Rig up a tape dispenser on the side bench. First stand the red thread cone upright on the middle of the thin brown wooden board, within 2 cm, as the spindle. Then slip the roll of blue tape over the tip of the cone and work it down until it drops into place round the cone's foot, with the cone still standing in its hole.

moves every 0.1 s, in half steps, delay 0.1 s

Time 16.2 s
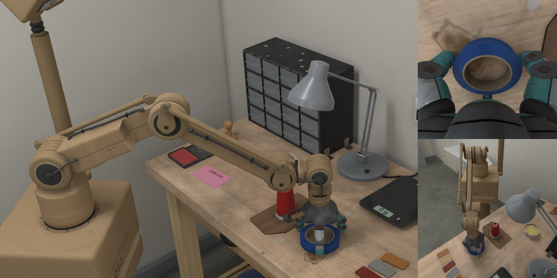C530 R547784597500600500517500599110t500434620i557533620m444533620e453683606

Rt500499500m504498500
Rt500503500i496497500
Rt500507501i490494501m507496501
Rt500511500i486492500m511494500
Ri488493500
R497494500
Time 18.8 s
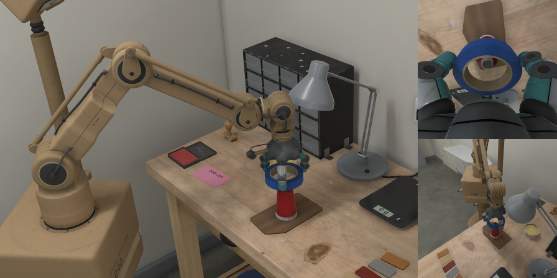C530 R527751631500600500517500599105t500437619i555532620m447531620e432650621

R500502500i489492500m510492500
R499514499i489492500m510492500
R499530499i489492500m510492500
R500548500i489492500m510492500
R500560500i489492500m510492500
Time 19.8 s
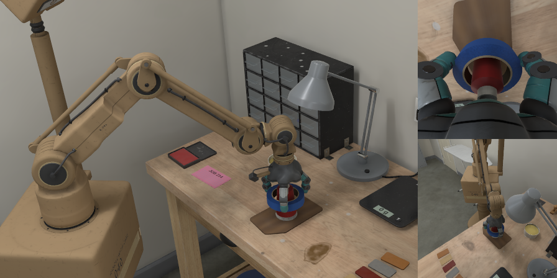C530 R527772631500600500517500599105t500437619i555532620m447531620e441660622

R499518499i489492500m509492500
R497508500i489492500m509492500
Ri489492500m509492500
Ri489492500m509492500
R500498500i489492500m509492500
Rt500507501i492494501m507494501
Rt500502500i497498500m502498500
R500494500t500499500i501500500m499500500
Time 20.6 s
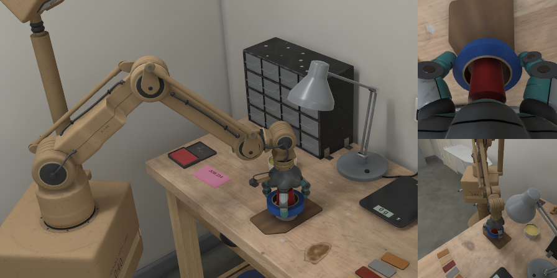C530 R527775631500600500517500599106t500436620i555532620m446531620e442662622

R500488500
R500480500t500499500m499500500
R499462499t500499500i501500500
R499442499t500497500i503501500m497501500
R497420500t500494500i506503500m493504500
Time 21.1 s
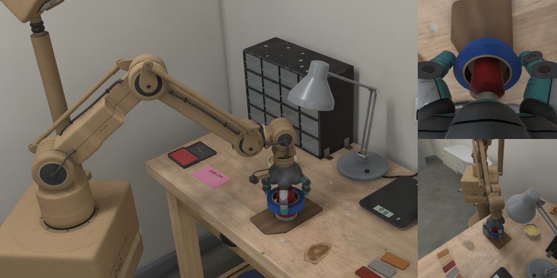C530 R527769631500600500517500599109t500434619i556533620m445532620e439658621

R494408500t500491500i508505500m491505500
R479408499t500491500i508505500m491505500
R459416496
R432436493
R416458492m499501500
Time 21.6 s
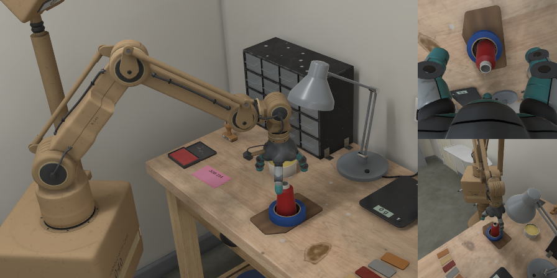C530 R521748630500600500517500599132t500423619i566538620m434538620e425644620

R418474490
R431480491
R448486494
R462490496
hold
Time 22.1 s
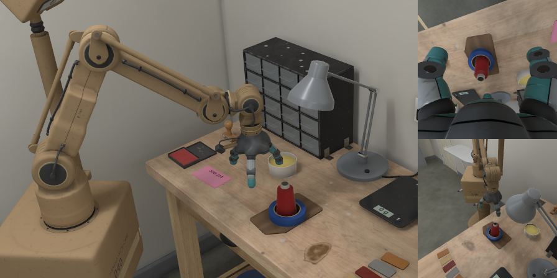C530 R504742628500600500517500599133t500423619i567539620m433538620e413636619

R493498499
R500500500
hold
hold
hold
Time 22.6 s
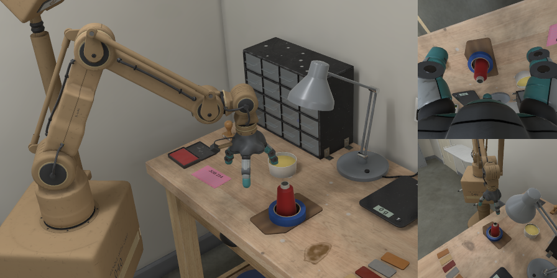C530 R502741628500600500517500599133t500423619i567538620m433538620e412635619

hold
hold
hold
hold
hold
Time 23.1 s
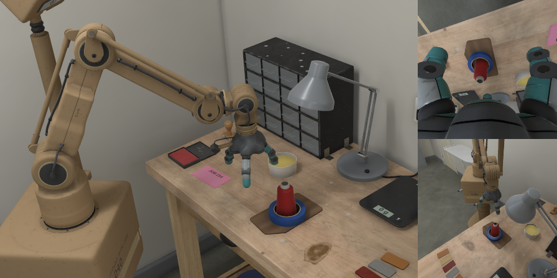C530 R502741628500600500517500599133t500423619i567538620m433538620e412635619

done
